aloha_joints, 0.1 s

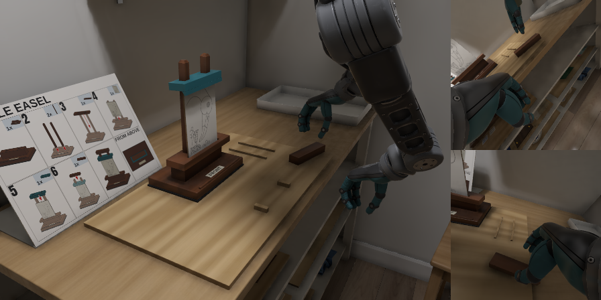R joints -1 47 -101 100 -52 -72 148, 79 -176 96, 9 25 -96, 94 -34 0, 51, tips 15 14 124, 21 80 125, 4 80 125, -13 81 122. L joints -28 15 -85 57 -84 -57 119, -125 32 15, 1 0 -100, -92 40 -1, 20, tips 15 -29 124, 21 -64 125, 4 -65 125, -13 -64 121. Torso joints 759. Base. Camera -228 899 531, 44 -79 -42, -87 -49 1
[-0.486, 0.254, -1.484, 0.998, -1.474, -0.996, 2.074, 0.21, 0.015, -0.029, 0.124, 0.021, -0.064, 0.125, 0.004, -0.065, 0.125, -0.013, -0.064, 0.121, -0.025, 0.813, -1.755, 1.747, -0.905, -1.249, 2.581, 0.53, 0.015, 0.014, 0.124, 0.021, 0.080, 0.125, 0.004, 0.080, 0.125, -0.013, 0.081, 0.122, 0.759, 0.000, 0.000, 0.000]

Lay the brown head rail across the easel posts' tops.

[-0.486, 0.254, -1.484, 0.997, -1.474, -0.995, 2.074, 0.22, 0.015, -0.029, 0.124, 0.021, -0.064, 0.125, 0.004, -0.065, 0.125, -0.013, -0.065, 0.122, -0.028, 0.776, -1.744, 1.686, -0.899, -1.228, 2.592, 0.54, 0.015, 0.014, 0.124, 0.021, 0.081, 0.125, 0.004, 0.080, 0.125, -0.013, 0.081, 0.122, 0.759, 0.000, 0.000, 0.000]
